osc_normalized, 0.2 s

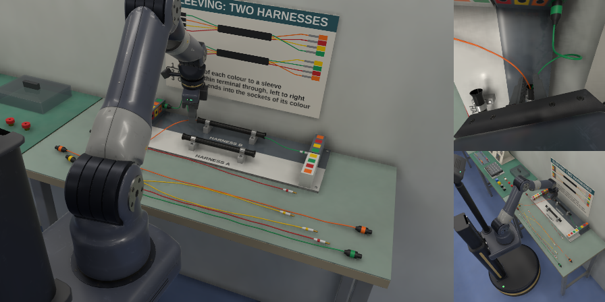R 622 146 46, 15 6 -99, 91 38 16, 17. Base. Camera -381 -429 691, 76 34 -55, 44 -89 6

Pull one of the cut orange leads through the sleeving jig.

[0.000, 0.000, 0.000, 0.000, 0.000, 0.000, 0.65, 0.000, 0.000, 0.000]
